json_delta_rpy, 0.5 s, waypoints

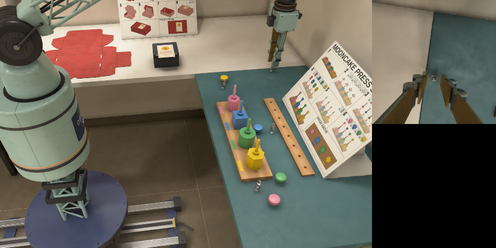R 992 270 863, 0 0 -100, 0 -100 0, 36. Base. Camera 417 -946 1627, 10 73 -67, 99 -14 0

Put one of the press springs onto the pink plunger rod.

{"arm": {"position": {"x": -0.7, "y": 0.0, "z": -15.8}, "rotation": {"roll": -0.2, "pitch": -0.4, "yaw": 0.1}}, "base": {"forward": -0.3, "left": 0.0, "turn_left": 0.0}}
